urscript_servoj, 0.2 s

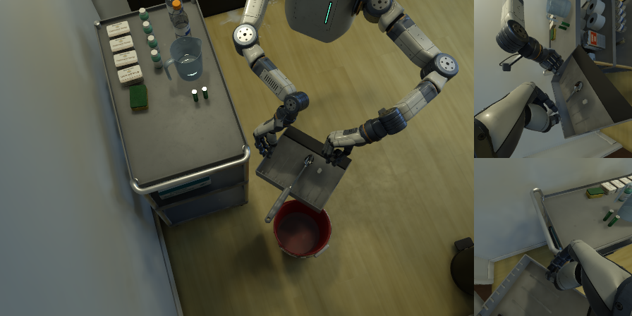R joints 80 -6 -88 61 -134 93 -16, 566 60 999, 49 34 -80, 13 -94 -32, 0, tips 17 38 124, 18 51 124, 5 52 125, -12 48 120, -28 51 109. L joints 66 68 -57 92 -73 55 95, 530 260 1090, 61 3 -79, -6 100 -1, 0, tips 15 -37 124, 16 -56 125, 6 -44 74, -10 -40 66, -21 -39 60. Torso joints 643. Camera 1049 234 2300, -31 -18 -93, -46 89 -2
servoj([1.3911, -0.0989, -1.5357, 1.0622, -2.3320, 1.6167, -0.2809]) # right
rq_move(255) # right
set_thumb([0.017, 0.038, 0.124]) # right
set_index([0.018, 0.051, 0.124]) # right
set_middle([0.005, 0.052, 0.125]) # right
set_ring([-0.012, 0.048, 0.120]) # right
set_little([-0.028, 0.051, 0.109]) # right
servoj([1.1482, 1.1954, -0.9889, 1.6116, -1.2734, 0.9685, 1.6654]) # left
rq_move(255) # left
set_thumb([0.015, -0.037, 0.124]) # left
set_index([0.016, -0.056, 0.125]) # left
set_middle([0.006, -0.044, 0.074]) # left
set_ring([-0.010, -0.040, 0.066]) # left
set_little([-0.021, -0.039, 0.060]) # left
set_torso([0.643])

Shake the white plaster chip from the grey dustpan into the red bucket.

servoj([1.3908, -0.2183, -1.5438, 0.9084, -2.3289, 1.5489, -0.3471]) # right
set_thumb([0.019, 0.071, 0.107]) # right
set_index([0.019, 0.040, 0.119]) # right
set_middle([0.005, 0.043, 0.120]) # right
set_ring([-0.011, 0.043, 0.117]) # right
servoj([1.0891, 1.1522, -1.0201, 1.6083, -1.3114, 0.8944, 1.6541]) # left
rq_move(254) # left
set_middle([0.007, -0.044, 0.075]) # left
